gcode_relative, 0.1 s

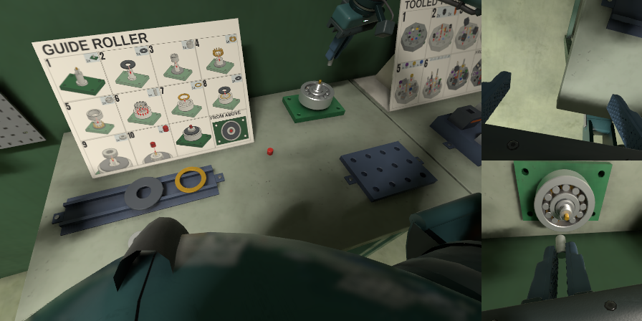R 591 -428 178, 28 6 -96, -20 98 0, 11. L 300 353 145, 0 0 -100, 0 -100 0, 110. Base. Head -17 52. Camera 102 -22 465, 59 -18 -78, -29 -96 0

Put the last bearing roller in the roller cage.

T1 G91 G1 X7.4 Y2.2 Z-18.2 A0.0 B0.0 C0.0 S8.0
